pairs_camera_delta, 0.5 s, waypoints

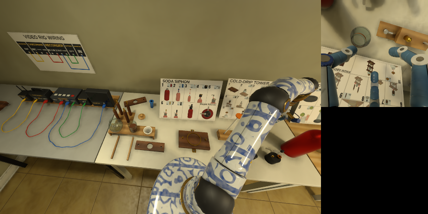R 625 71 716, 0 64 77, -94 -27 22, 68, tips 0 -46 146, 35 20 146, -35 20 146. Base. Camera 1601, 0 -64 -77

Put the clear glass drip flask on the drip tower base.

position x=+56 y=+40 z=+52 rotation rx=+0.9 ry=+2.5 rz=+2.3 grip=+3 thumb thumb_x=+0 thumb_y=+2 thumb_z=+0 index index_x=+3 index_y=+2 index_z=+1 middle middle_x=-3 middle_y=+2 middle_z=+1 | base forward=+0 left=+0 turn_left=+0.0
